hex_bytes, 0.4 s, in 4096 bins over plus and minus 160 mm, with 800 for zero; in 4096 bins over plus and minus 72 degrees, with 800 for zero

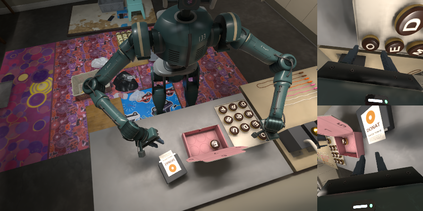R -16 785 203, 57 82 -7, -79 52 -33, 30. L 613 887 287, 37 93 7, -15 -1 99, 66. Base. Camera 946, -2 88 48, 100 2 0

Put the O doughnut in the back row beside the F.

800800800800800800BA28927F992E8017FF80D671800800800
